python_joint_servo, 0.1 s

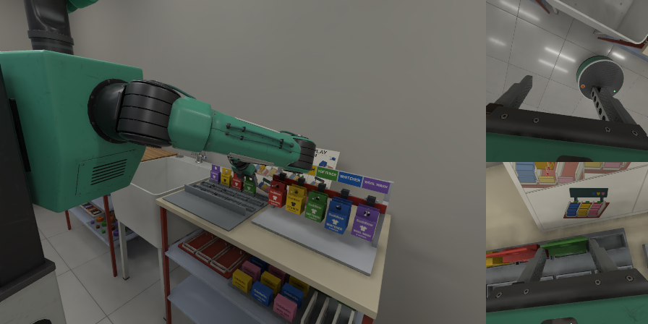R joints 70 43 -89 96 -141 68 79, 701 -246 81, 56 -13 -82, -23 -97 -1, 70. L joints 110 90 -86 117 102 -111 29, 401 502 375, 0 0 -100, 0 -100 0, 110. Torso joints 737. Base. Camera -276 -592 481, 89 35 -28, 38 -92 6
right.servo_j([1.219, 0.746, -1.560, 1.680, -2.465, 1.188, 1.379])
right.gripper.move(0.070)
left.servo_j([1.922, 1.574, -1.497, 2.039, 1.773, -1.945, 0.504])
left.gripper.move(0.110)
torso.move(0.737)
base.move(0.000, 0.000, 0.000)

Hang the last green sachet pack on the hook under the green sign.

right.servo_j([1.208, 0.733, -1.562, 1.653, -2.482, 1.180, 1.384])
